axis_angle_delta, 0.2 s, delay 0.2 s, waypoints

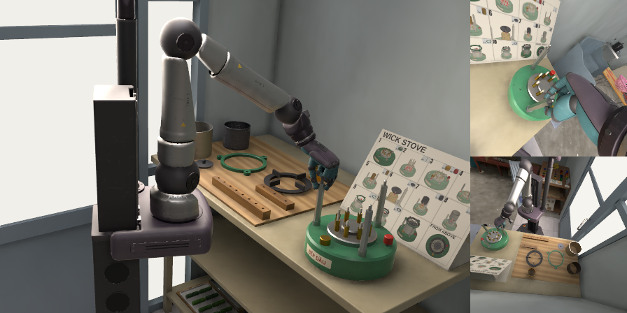R 463 -13 194, 1 0 -100, 84 -54 1, 5, tips 7 32 123, 18 60 125, 7 45 63, -10 43 56, -22 42 51. Base. Camera -98 -1204 776, 23 90 -37, 97 -22 6

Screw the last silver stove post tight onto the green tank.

position: 0.0 -0.1 3.2; rotation: -0.22 0.20 -0.96 0.2; gripper: 1.5; thumb: 0.7 -0.6 0.1; index: -0.2 0.9 0.0; middle: 0.0 -0.2 0.8; ring: 0.0 -0.2 0.6; little: 0.0 -0.2 0.5
base: 0.0 0.0 0.0
